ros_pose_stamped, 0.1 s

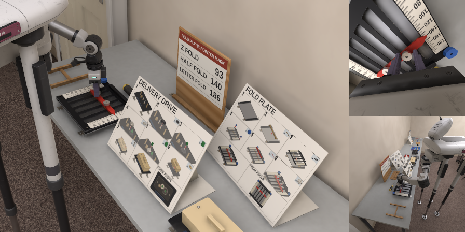R 570 36 846, 1 0 -100, 79 61 1, 32. Base. Camera -598 -1050 1909, 69 41 -60, 53 -84 3
pose: {position: {x: 0.5700, y: 0.0356, z: 0.8460}, orientation: {x: 0.443, y: 0.897, z: 0.001, w: 0.005}}
gripper: {position: 0.0317}
base: {forward: 0.0000, left: 0.0000, turn_left: 0.000}

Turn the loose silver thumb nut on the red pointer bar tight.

pose: {position: {x: 0.5701, y: 0.0354, z: 0.8462}, orientation: {x: 0.191, y: 0.982, z: 0.003, w: 0.004}}
base: {forward: 0.0000, left: -0.0001, turn_left: 0.000}
